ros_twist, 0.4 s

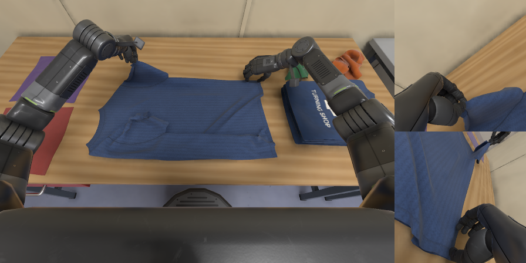R 626 -250 822, 31 2 -95, 12 99 6, 34, tips 15 22 124, 21 71 125, 4 71 126, -12 72 122, -27 74 110. L 612 243 931, 18 0 -98, -98 0 -18, 0, tips 16 -50 120, 21 -57 126, 4 -49 123, -12 -48 122, -28 -51 109. Base. Head 0 60. Camera 75 0 1374, 47 0 -89, 0 -100 0

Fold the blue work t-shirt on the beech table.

right_twist: {linear: {x: 0.004, y: 0.002, z: -0.013}, angular: {x: 0.00, y: 0.00, z: 0.00}}
right_gripper: {position: 0.034}
right_thumb: {thumb_x: 0.000, thumb_y: 0.000, thumb_z: 0.000}
right_index: {index_x: 0.000, index_y: 0.000, index_z: 0.000}
right_middle: {middle_x: 0.000, middle_y: 0.000, middle_z: 0.000}
right_ring: {ring_x: 0.000, ring_y: 0.000, ring_z: 0.000}
right_little: {little_x: 0.000, little_y: 0.000, little_z: 0.000}
left_twist: {linear: {x: 0.000, y: 0.000, z: 0.000}, angular: {x: 0.00, y: 0.00, z: 0.00}}
left_gripper: {position: 0.000}
left_thumb: {thumb_x: 0.000, thumb_y: 0.000, thumb_z: 0.000}
left_index: {index_x: 0.000, index_y: 0.000, index_z: 0.000}
left_middle: {middle_x: 0.000, middle_y: 0.000, middle_z: 0.000}
left_ring: {ring_x: 0.000, ring_y: 0.000, ring_z: 0.000}
left_little: {little_x: 0.000, little_y: 0.000, little_z: 0.000}
cmd_vel: {linear: {x: 0.000, y: 0.000}, angular: {z: 0.000}}
head: {pan: 0.00, tilt: 0.00}
